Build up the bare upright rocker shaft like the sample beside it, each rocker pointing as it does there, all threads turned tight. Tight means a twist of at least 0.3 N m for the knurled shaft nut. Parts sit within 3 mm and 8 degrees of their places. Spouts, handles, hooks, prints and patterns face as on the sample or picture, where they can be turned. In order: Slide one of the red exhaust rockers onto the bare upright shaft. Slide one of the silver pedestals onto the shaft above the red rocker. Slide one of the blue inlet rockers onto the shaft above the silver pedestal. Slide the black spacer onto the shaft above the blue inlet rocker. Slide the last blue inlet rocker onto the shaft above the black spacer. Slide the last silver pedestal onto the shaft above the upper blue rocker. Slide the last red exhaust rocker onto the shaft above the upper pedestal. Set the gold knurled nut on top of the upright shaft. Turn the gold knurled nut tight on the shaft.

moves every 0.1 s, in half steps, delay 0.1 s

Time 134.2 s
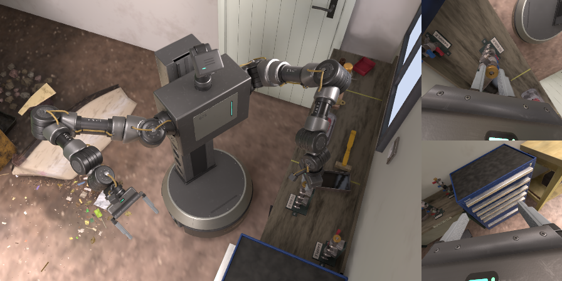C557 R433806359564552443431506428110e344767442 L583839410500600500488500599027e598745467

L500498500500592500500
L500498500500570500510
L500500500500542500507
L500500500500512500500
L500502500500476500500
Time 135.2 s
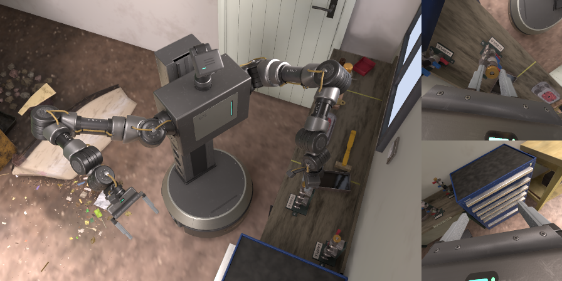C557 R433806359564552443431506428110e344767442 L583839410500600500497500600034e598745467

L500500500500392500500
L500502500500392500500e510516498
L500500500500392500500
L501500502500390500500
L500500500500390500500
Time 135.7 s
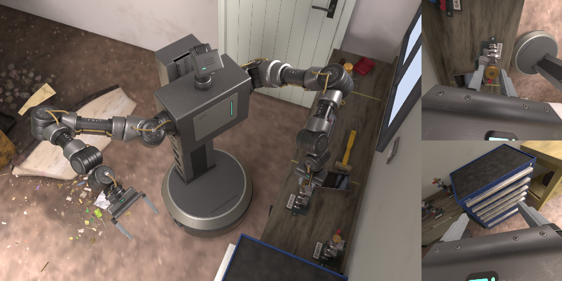C557 R433806359564552443431506428110e344767442 L584839410500600501416500554034e602750467

L500500500500390500500e508512499
L500500500500390500500e498496501
L498498501499390498500
L498498501499390498500e500500500
L500500500500390500500e500500500
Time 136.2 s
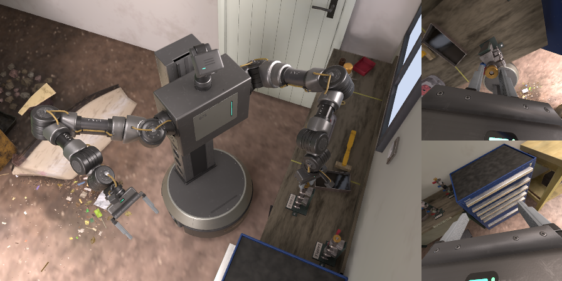C557 R433806359564552443431506428110e344767442 L583839410500600500413500450034e603752467

L502500499500390500500
L500500500500390500500e498498501
L500500500500392500500
L500500500500392500500e501500502
L500500500500390500500e498496501
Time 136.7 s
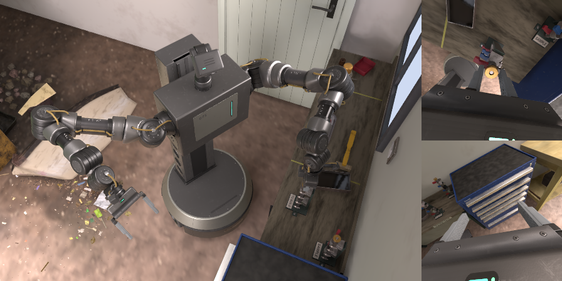C557 R433806359564552443431506428110e344767442 L583839410500600500493500400034e604753467

L501500502500390500500
L498500501500390500500e501498502
L500502500500392500500e498496501
L502500499500392500500
L500500500500390500500e500500500
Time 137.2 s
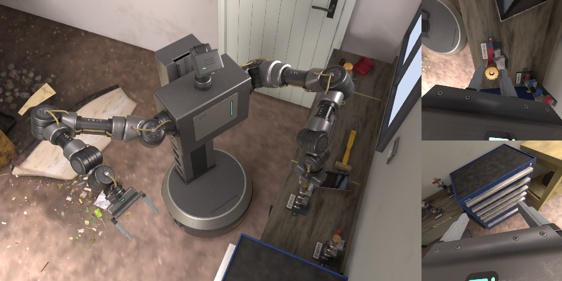C557 R433806359564552443431506428110e344767442 L583839410500600500580500439034e603753467

L501500502500392500500e498496501
L501498502500394500500
L500498500500408500500
L502500499500428500500e502504499
L500502500500458500500
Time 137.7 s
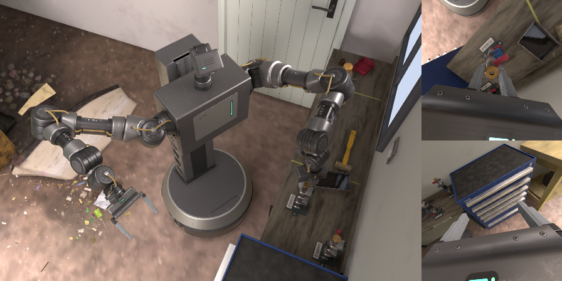C557 R433806359564552443431506428110e344767442 L583839410500600500597500524034e604754466

hold
hold
hold
L500500500500526500489
L500500500500554500500e493486503
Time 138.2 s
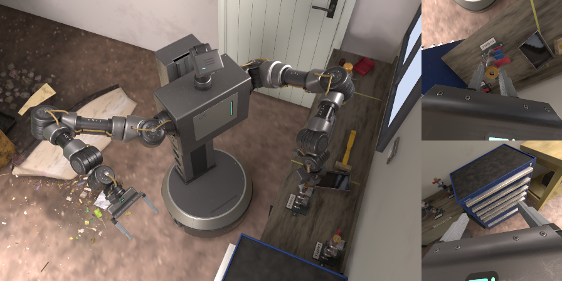C557 R433806359564552443431506428110e344767442 L583839410500600500593500536034e604754466

L500500500500582500500
L500498500500600500500
L500498500500610500500e488480503
L500498500500610500500
L500498500500610500500
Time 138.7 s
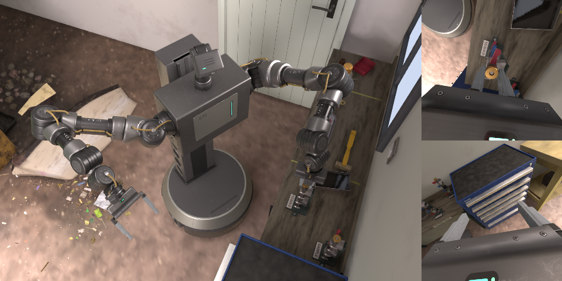C557 R433806359564553443431506428110e344767442 L583839410500600500589500455027e602750467

L500498500500608500500e486480502
L500498500500608500500
L500498500500610500500
L500498500500610500500
L500498500500610500500e493494499
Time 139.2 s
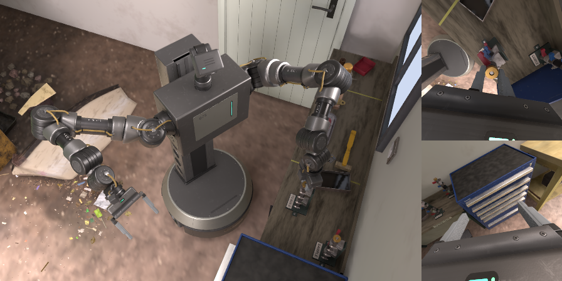C557 R433806359564552443431506428110e344767442 L583839410500600500513500401027e599746468

L500498500500610500500e499502498
L500498500500608500500
L500498500500608500500e497498497
L500498500502608499500e501502497
L500498500500608500500
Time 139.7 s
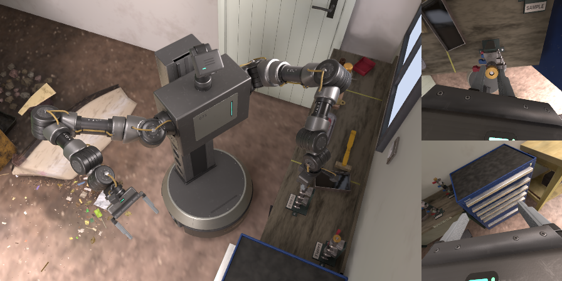C557 R433806359564553443431506428110e344767442 L583839410500600500431500428027e598745468

L500498500500610500500e499500498
L500498500500610500500
L500498500500608500500e500500500
L500496500500608500500
L500496500500608500500e498498501
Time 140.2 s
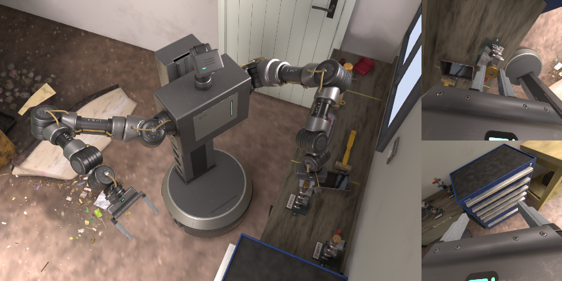C557 R433806359564552443431506428110e344767442 L583840410500600500401500517027e598745467

L500496500500610500500e502502499
L500496500500610500500
L500496500500610500500e500500500
L500496500500608500500
L500496500500610500500
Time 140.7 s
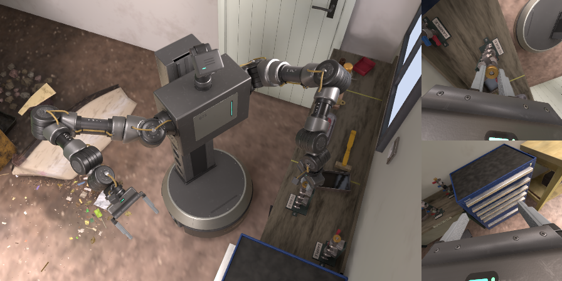C557 R433806359564552443431506428110e344767442 L584840410500600500468500595027e598745467

L500496500500608500500
L500496500500592500500
L500496500500574500510
L500498500500542500507
L500500500500510500500
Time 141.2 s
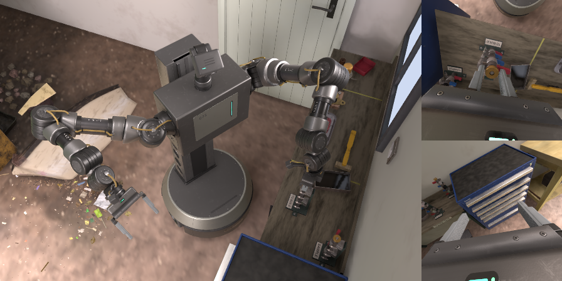C557 R433806359564553443431506428110e344767442 L584839410500600500546500589037e595742467

L500502500500476500500
L501502502500446500500
L501500502500418500500
L501500502500400500500
L500500500500394500500
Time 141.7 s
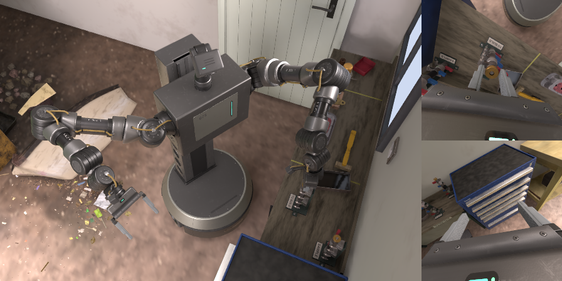C557 R433806359564552443431506428110e344767442 L583839410500600500516500599034e597743467

L500500500500392500500
L500500500500390500500
L500500500500390500500e511514500
L500500500500392500500
L500500500500390500500
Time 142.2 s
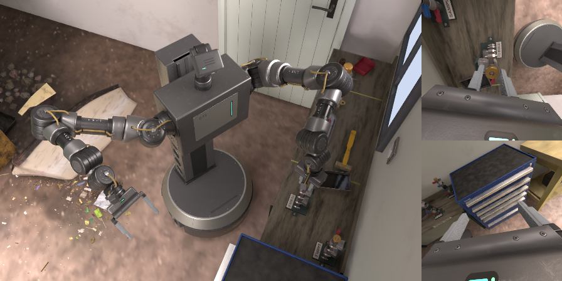C557 R433806359564552443431506428110e344767442 L584839410500600500421500562034e601748467

L498500501500390500500
L501500502500390500500
L500500500500390500500
L500500500500392500500e500500500
L500500500500390500500
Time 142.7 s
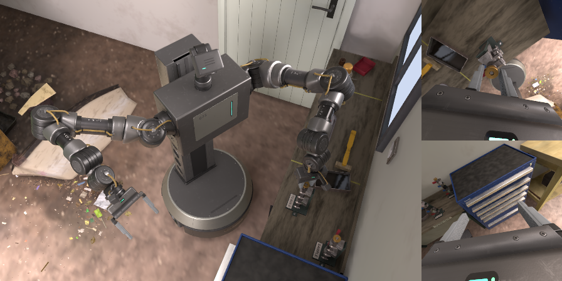C557 R433806359564552443431506428110e344767442 L583840410499600500405500468034e604754467

L500498500500390500500e498496501
L500500500500390500500e496494500
L501500502500390500500
L498500501500390500500e500500500
L500500500500392500500e497496499
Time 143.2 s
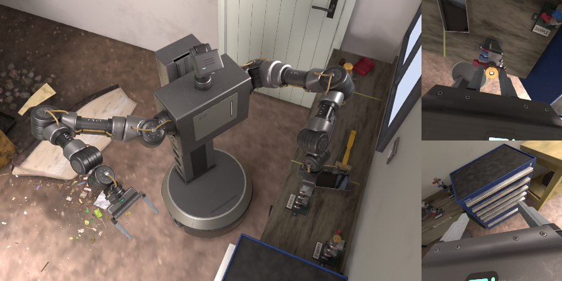C557 R433806359564552443431506428110e344767442 L583839410499600500475500403034e604753467

L500500500500392500500
L500500500500392500500e498498501
L502500499500390500500
L500498500500390500500e500500500
L500500500500390500500e498496501
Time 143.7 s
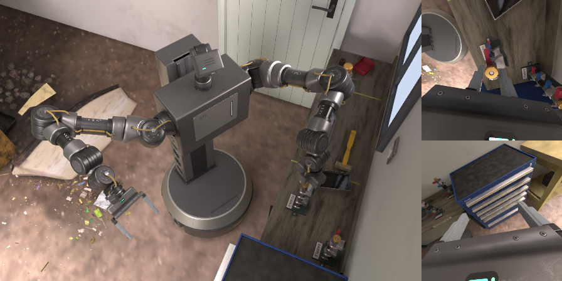C557 R433806359564552443431506428110e344767442 L583839410500600500566500425034e604753467

L501500502500390500500
L500500500500392500500e500500500
L500500500500394500500e498494501
L500500500500408500500
L498500501500430500500
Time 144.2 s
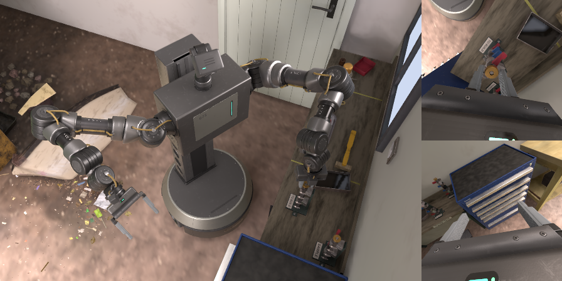C557 R433806359564553443431506428110e344767442 L584839410500600500599500511034e604753467

L500500500500458500500
hold
hold
hold
L501500502500526500489
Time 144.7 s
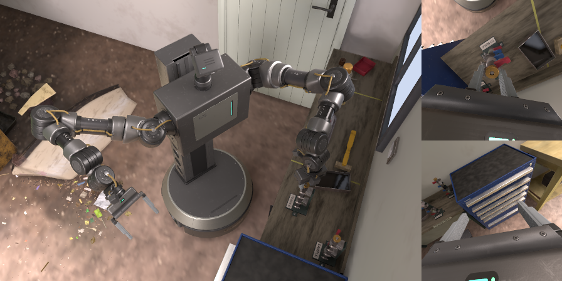C557 R433806359564552443431506428110e344767442 L583839410501600500593500536034e604754466

L501500502500554500500e493486505
L500500500500582500500
L500500500500600500500
L500498500500606500500e488480503
L500498500500608500500
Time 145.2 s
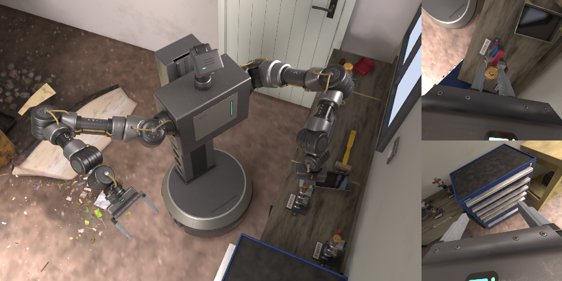C557 R433806359564552443431506428110e344767442 L584840410500600500597500474027e603752467

L500498500500610500500
L500498500500610500500e485480500
L500498500500608500500
L500498500500608500500
L500498500500608500500
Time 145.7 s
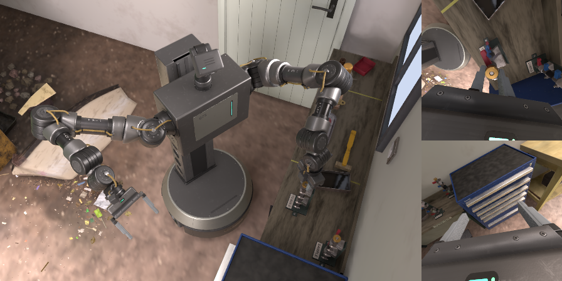C557 R433806359564552443431506428110e344767442 L584840410500600500532500405027e600747467

L500498500500610500500e493494499
L500498500500610500500
L500498500500610500500e499502498
L500498500500608500500
L500498500500608500500e501504497
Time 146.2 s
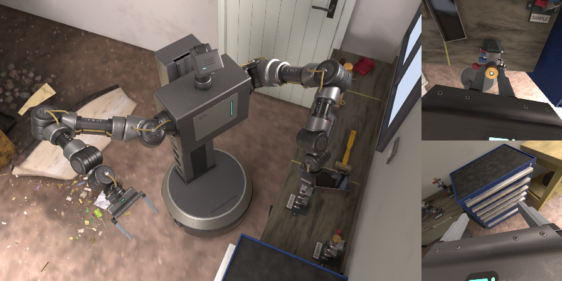C557 R433806359564552443431506428110e344767442 L583840410499600500439500421027e598745467

L500498500500610500500
L500498500500610500500e501504497
L500498500499608498500
L500498500499608498500e500500500
L500498500500610500500
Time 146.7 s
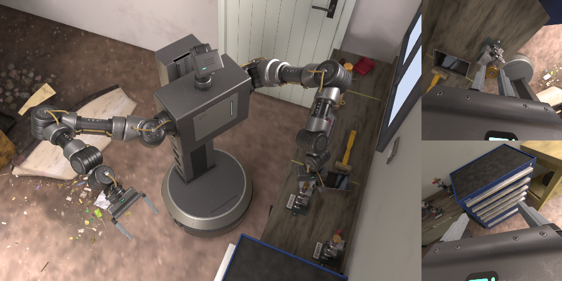C557 R433806359564553443431506428110e344767442 L583840410500600500400500497027e598745467

L500498500500610500500e497498499
L500498500500610500500e502502499
L500498500500608500500
L500498500500610500500e500500500
L500496500500608500500
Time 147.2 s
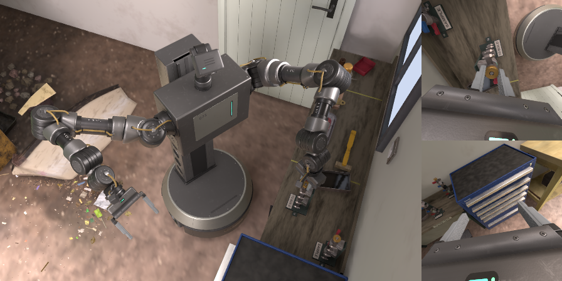C557 R433806359564552443431506428110e344767442 L583840410500600500451500587027e598745467

L500496500500608500500
L500496500500608500500
L500496500500594500500
L500496500500572500510
L500498500500542500507
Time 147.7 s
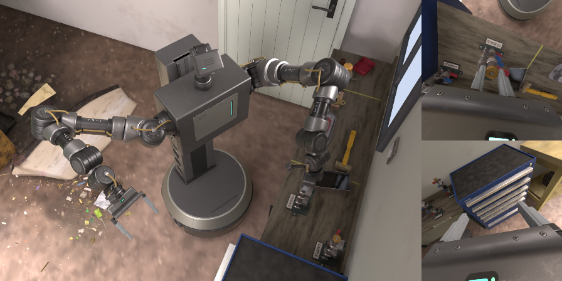C557 R433806359564552443431506428110e344767442 L583840410500600500532500595027e596743467

L500498500500510500500
L500500500500476500500
L500502500500446500500
L501502502500418500500
L501502502500400500500
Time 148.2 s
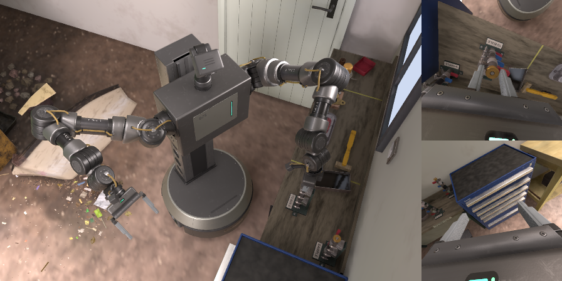C557 R433806359564552443431506428110e344767442 L583840410500600500524500597034e596743467

L500500500500394500500
L500500500500392500500
L500500500500392500500
L500500500500392500500
L501500502500392500500e510514498
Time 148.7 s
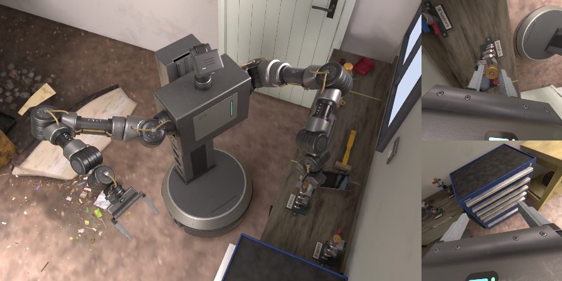C557 R433806359564552443431506428110e344767442 L583840410500600500434500576034e600748467

L501500502500390500500
L500500500500390500500
L500500500500392500500
L500500500500392500500
L500500500500390500500e500500500
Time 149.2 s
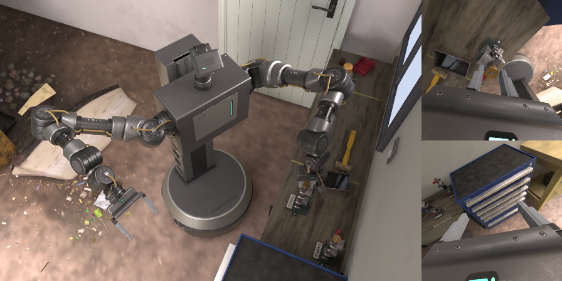C557 R433806359564552443431506428110e344767442 L583840410500600500401500487034e604753467

L500500500500392500500
L498498501500392500500e498498501
L500500500500390500500e496494502
L503500501500390500500
L500500500500390500500e500500500
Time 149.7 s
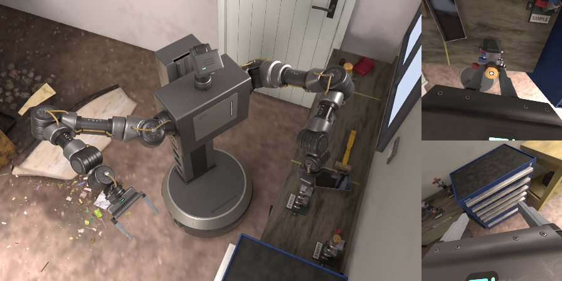C557 R433806359564552443431506428110e344767442 L584840410500600500455500410034e604753467

L500500500500390500500e497498499
L500500500500390500500
L498498501500392500500e500498500
L500500500500392500500e498496501
L500500500500392500500e500500500
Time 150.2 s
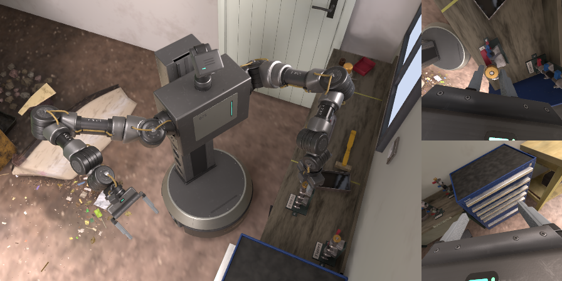C557 R433806359563553443431506428110e344767442 L583840410500600500550500414034e604754467

L500500500500392500500e498498501
L502500499500390500500
L501500502500390500500e500498500
L501500502500394500500e498496501
L500500500500408500500
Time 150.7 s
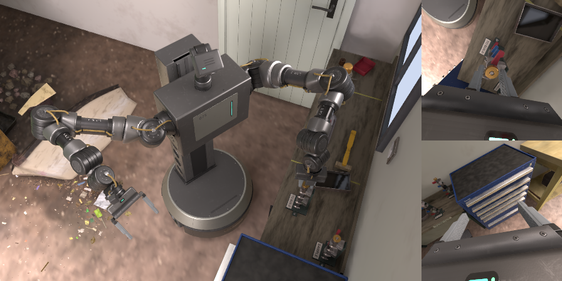C557 R433806359563553443431506428110e344767442 L584840410500600500600500494034e604754467

L500500500500428500500
L500500500500458500500
L500500500
hold
hold
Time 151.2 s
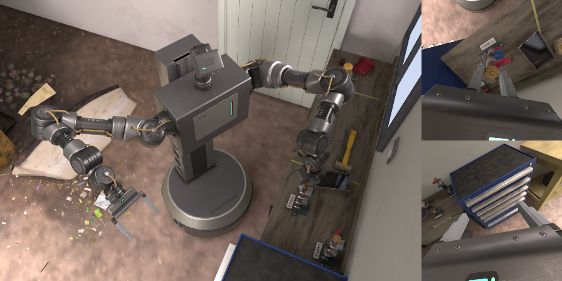C557 R433806359564553443431506428110e344767442 L583840410500600500593500536034e604755466

L500500500500526500489e497490503
L500500500500556500500
L500500500500582500500
L500500500500598500500e491482504
L500498500500608500500
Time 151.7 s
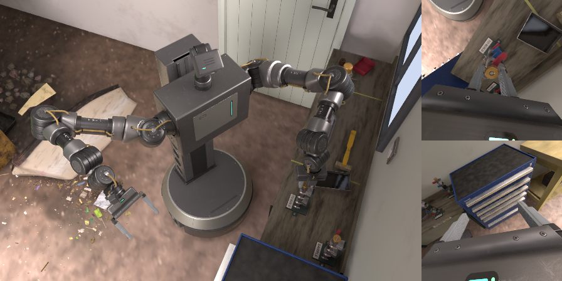C557 R433806359564552443431506428110e344767442 L583840410500600500600500493034e604753466

L498498501500608500500
L501500502500610500500e488482503
L501500502500608500500
L501500502500608500495
L500500500500608500500e483480501
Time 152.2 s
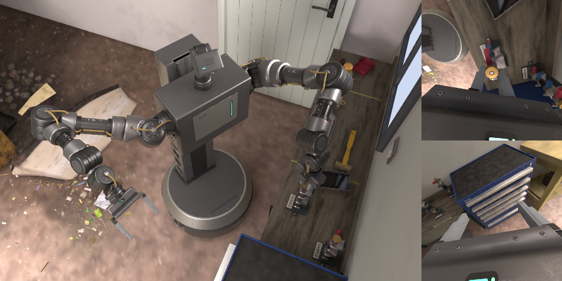C557 R433806359564552443431506428110e344767442 L583840410500600500550500413027e601748467

L500500500500610500500e487486499
L500500500500608500500
L502500499500610500500e497498499
L502500499500610500500e501504497
L502498499500610500500
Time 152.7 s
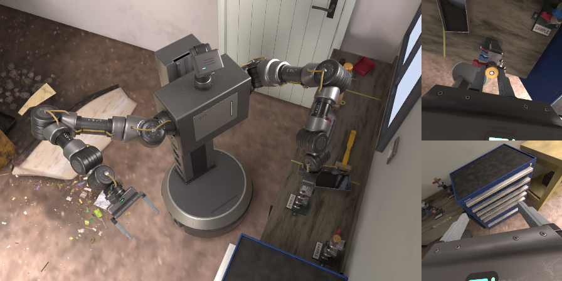C557 R433806359564552443431506428110e344767442 L583840410499600500455500411027e598745467

L502498499500608500500e501502497
L502498499500608500500
L502498499499610498500e501504497
L499498498499610498500
L499498498500608500500e499502498
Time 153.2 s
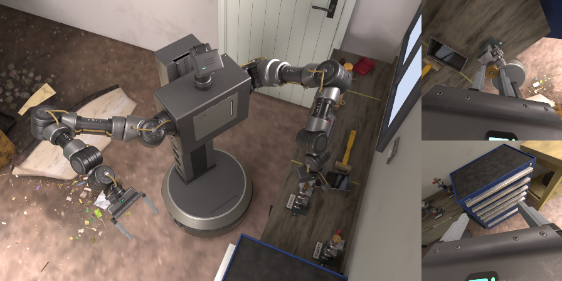C557 R433806359564552443431506428110e344767442 L583840411500600500401500487027e598745467

L499498498500610500500
L499498498500610500500e497498499
L499498498500610500500e502502499
L499498498500610500500
L499498498500610500500e502502499
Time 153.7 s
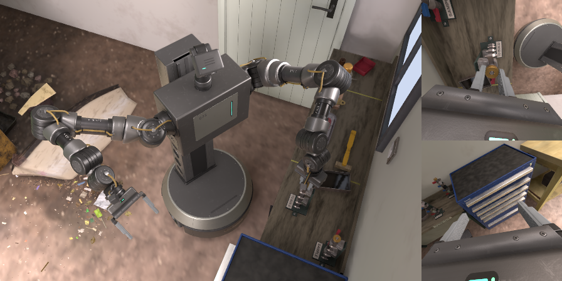C557 R433806359563553443431506428110e344767442 L584840411500600501434500575027e598745467

L499498498500610500500
L497498499500610500500
L497498499500606500500
L498498501500594500500
L498498501500572500510
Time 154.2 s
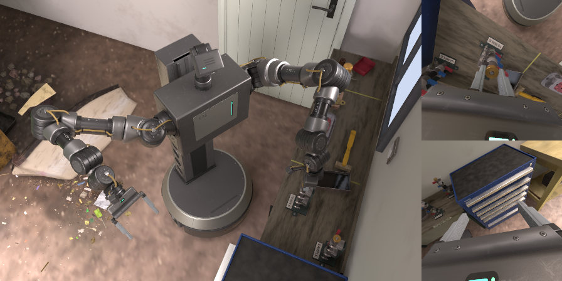C557 R433806359564553443431505428110e344767442 L584840410501600500517500599027e597744467

L498498501500540500507
L498500501500512500500
L498500501500476500500
L500502500500444500500
L503502501500416500500
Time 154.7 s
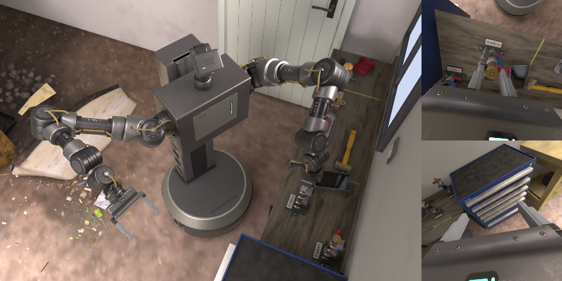C557 R433806359564552443431506428110e344767442 L583840410501600500542500591034e595742467

L503500501500398500500
L500500500500390500500
L500500500500386500500
L500500500500388500500e513516501
L500500500500388500500
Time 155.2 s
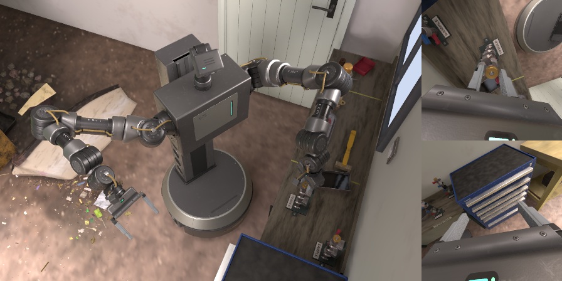C557 R433806359564552443431506428110e344767442 L584840410500600501448500585034e600748467

L500500500500388500500
L500500500500388500500
L501500502499388498500
L501500502499386498500e509514500
L498500501500388500500
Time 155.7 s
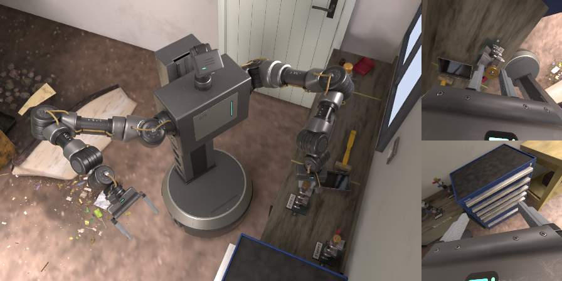C557 R433806359564552443431506428110e344767442 L584840410500600500400500501034e603753466

L499498498500388500500e500498500
L500500500500386500500
L500500500500386500500e496492502
L501502502500388500500
L500498500500388500500e501500502
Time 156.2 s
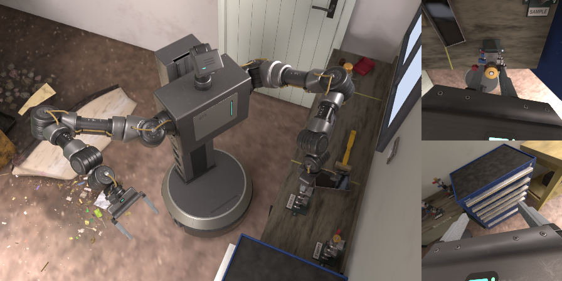C557 R433806359564552443431506428110e344767442 L583840410500600500438500422034e604754466

L500500500500388500500e498496501
L500500500500388500500
L500500500500388500500e500500500
L500500500500388500500e498496501
L501500502500388500500
